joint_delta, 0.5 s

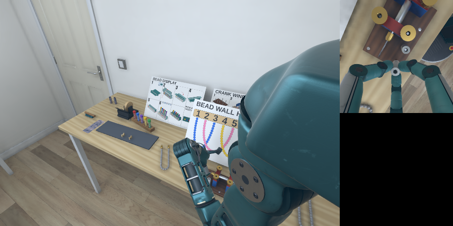R joints 15 2 122 -42 -95 -146, 352 -178 82, -13 -19 -97, -39 91 -12, 12, tips 0 -15 152, 11 6 151, -13 7 152. Torso joints 740. Base. Camera 39 221 738, 67 -50 -56, -61 -79 -3

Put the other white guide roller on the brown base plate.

R500484464502539535488t500505498i495494496m506495496 B500500500
